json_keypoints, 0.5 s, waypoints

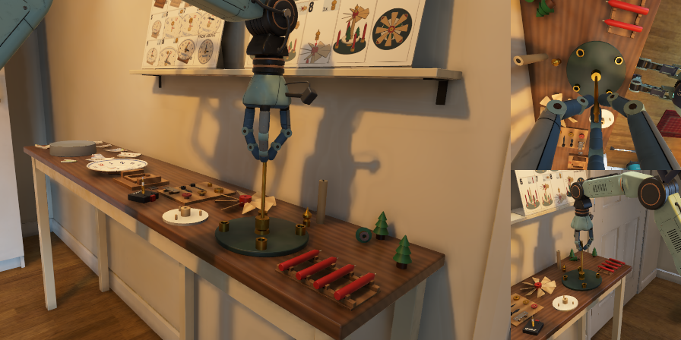R 520 -91 174, 0 1 -100, -92 38 0, 9, tips 0 -12 146, 11 6 147, -11 6 147. Base. Camera -22 -582 305, 71 67 -22, 69 -72 4
{"arm": {"points": [519.6, -91.5, 294.3, 532.8, -96.3, 174.3, 506.4, -85.4, 174.3], "thumb": [0.0, -11.6, 146.3], "index": [11.2, 6.2, 147.0], "middle": [-10.6, 6.4, 146.5]}, "base": [0.0, 0.0, 0.000]}

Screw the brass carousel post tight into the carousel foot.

{"arm": {"points": [519.4, -91.4, 294.2, 528.7, -94.6, 174.2, 510.3, -86.9, 174.3], "thumb": [0.0, 0.1, 141.6], "index": [-3.1, -2.2, 139.6], "middle": [3.9, -2.3, 139.6]}, "base": [-0.4, 0.3, 0.000]}
